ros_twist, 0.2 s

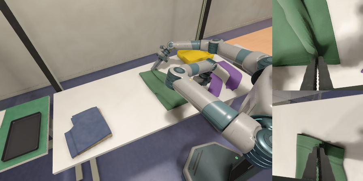R 818 -357 36, 42 57 -71, -42 -57 -71, 5. L 396 -204 37, 15 21 -97, -57 -78 -26, 5. Base. Camera 284 621 886, 44 -56 -71, -84 -54 -9

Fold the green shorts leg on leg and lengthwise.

right_twist: {linear: {x: 0.002, y: 0.000, z: 0.009}, angular: {x: 0.00, y: 0.00, z: 0.00}}
right_gripper: {position: 0.005}
left_twist: {linear: {x: 0.005, y: 0.008, z: 0.017}, angular: {x: 0.00, y: 0.00, z: 0.00}}
left_gripper: {position: 0.005}
cmd_vel: {linear: {x: 0.000, y: 0.000}, angular: {z: 0.00}}
